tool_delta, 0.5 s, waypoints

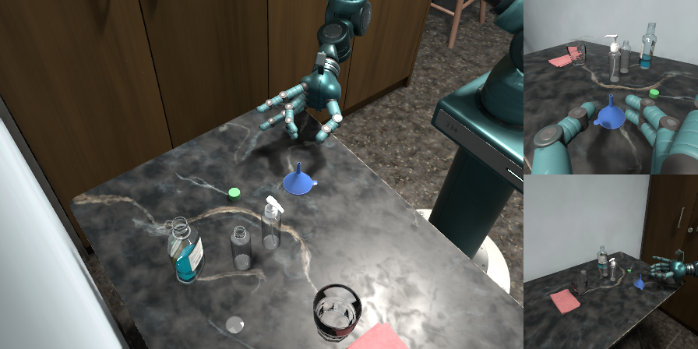R 83 763 741, -29 22 -93, -95 0 30, 39, tips 0 -30 145, 35 103 129, 12 27 147, -12 27 147, -35 103 129. Camera 862, -1 77 63, 100 2 0

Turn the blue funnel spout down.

R473500555500500500474t500512497i500499501m500491498r500491498l500499501
